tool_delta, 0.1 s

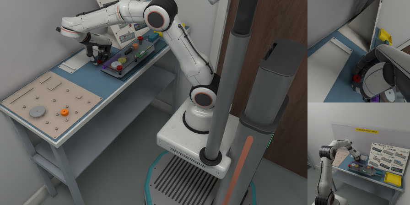R -283 856 1167, 0 100 0, 57 0 82, 18, tips 20 48 176, 34 87 178, 9 86 178, -15 61 79, -31 59 72. Base. Camera 872, 0 70 71, 100 0 0

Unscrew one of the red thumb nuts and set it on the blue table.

R500500500500500500502t500498499i500502499m500502499r500500500l501500500 B500500500
